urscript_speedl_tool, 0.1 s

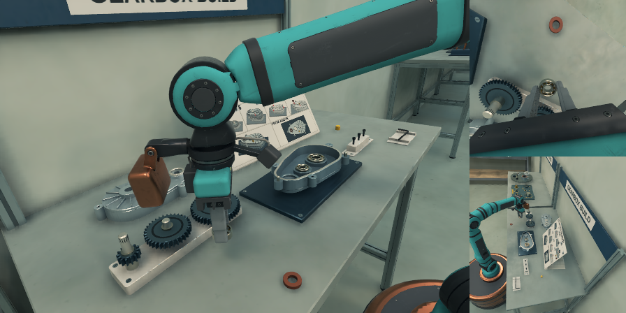R -47 296 363, 0 100 -1, -1 -1 -100, 34. Camera 382, -4 42 91, 100 8 0

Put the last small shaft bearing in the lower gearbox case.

speedl(in_tool([0.113, -0.198, -0.024, -0.02, -0.03, 0.34]), a=5)
rq_move(199)
